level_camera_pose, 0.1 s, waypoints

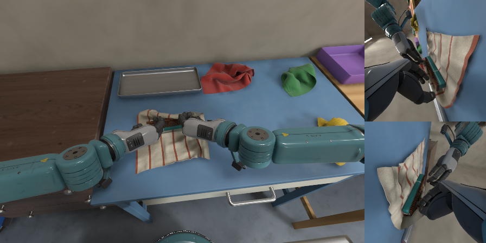R 30 426 318, -10 53 84, -99 -13 -4, 0, tips 15 42 122, 21 55 124, 4 53 123. L -104 427 294, -7 54 84, -98 13 -16, 35, tips 15 -22 124, 21 -72 125, 4 -72 125. Base. Head -6 54. Camera 1260, 0 81 58, 100 0 0
R507606330490553584401487496000t500500500i500500500m500500500 L474607324493554584402513484035t500500500i500500500m500500500 B500500500 E500500

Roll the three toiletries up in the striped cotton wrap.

R508606330490553584401487496001t501507497i499494497m500499500 L474603323494561579402513483035 E501500
